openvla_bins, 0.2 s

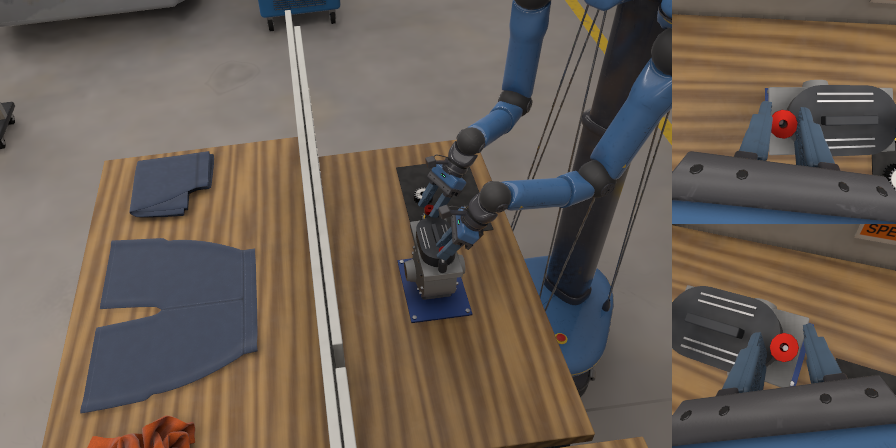R 266 -46 1876, -45 81 38, -53 -58 62, 42. L 284 68 1739, -46 60 66, 7 -71 70, 28. Base. Camera 1582, -7 -69 -72

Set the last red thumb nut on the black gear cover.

128 128 128 128 128 128 115 127 131 131 128 128 128 0 128 128 128
